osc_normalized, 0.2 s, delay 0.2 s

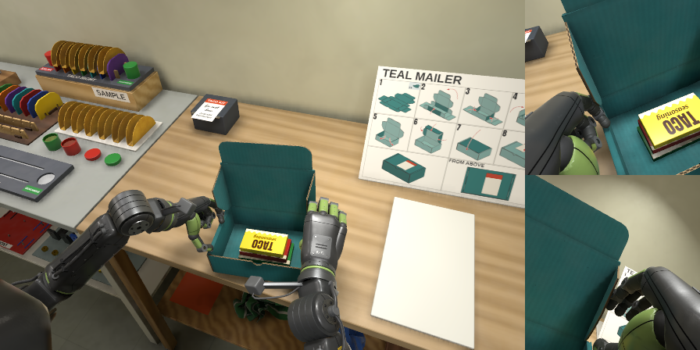R 547 -87 979, 75 23 -62, 63 1 78, 36, tips 15 22 124, 21 72 125, 4 73 125, -13 73 122, -27 75 109. L 491 118 919, 4 -42 -91, -99 -12 1, 41, tips 14 -9 117, 14 -85 118, 6 -44 74, -10 -40 66, -21 -39 60. Base. Camera 80 -206 1580, 65 31 -69, 37 -93 -7

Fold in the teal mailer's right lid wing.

[0.078, 0.098, -0.033, 0.001, 0.001, -0.007, 0.24, 0.000, 0.000, 0.000, 0.000, 0.000, 0.000, 0.000, 0.000, 0.000, 0.000, 0.000, 0.000, 0.000, 0.000, 0.000, 0.000, 0.000, 0.000, 0.000, 0.000, 0.000, 0.03, 0.000, 0.000, 0.000, 0.000, 0.000, 0.000, 0.000, 0.000, 0.000, 0.000, 0.000, 0.000, 0.000, 0.000, 0.000, 0.000, 0.000, 0.000]
